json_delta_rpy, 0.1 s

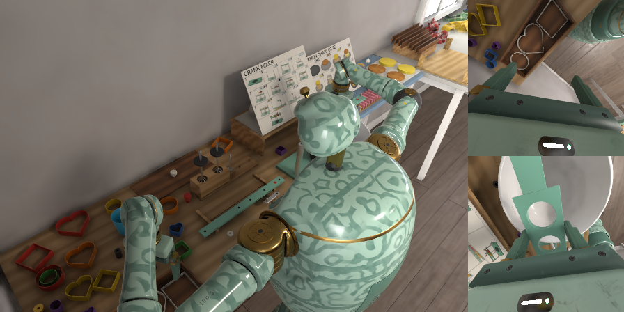R 413 -583 1063, 0 3 -100, -100 0 0, 68. L 256 416 1118, -1 1 -100, -86 -50 0, 110. Base. Camera -271 621 1943, 56 -51 -65, -67 -74 0

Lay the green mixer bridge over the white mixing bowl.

{"right": {"position": {"x": 0.3, "y": 0.2, "z": -1.0}, "grip": 0.52}}
